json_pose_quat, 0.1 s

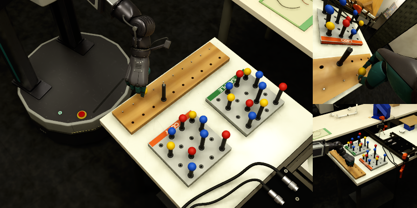R 593 -168 68, 0 0 -100, 43 -90 0, 6, tips 15 28 121, 16 65 122, 6 33 76, -8 29 69, -17 31 61. Base. Camera 1087 -784 1239, -31 43 -85, 82 57 -1
{"arm": {"position": [0.593, -0.168, 0.068], "rotation": [0.000, 0.975, 0.221, 0.000], "gripper": 0.006, "thumb": [0.015, 0.028, 0.121], "index": [0.016, 0.065, 0.122], "middle": [0.006, 0.033, 0.076], "ring": [-0.008, 0.029, 0.069], "little": [-0.017, 0.031, 0.061]}, "base": [0.000, 0.000, 0.000]}

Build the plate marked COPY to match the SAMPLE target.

{"arm": {"position": [0.604, -0.162, 0.108], "rotation": [0.001, 0.970, 0.242, 0.000], "gripper": 0.000, "thumb": [0.016, 0.032, 0.120], "index": [0.016, 0.060, 0.122], "ring": [-0.009, 0.029, 0.068], "little": [-0.016, 0.031, 0.061]}}
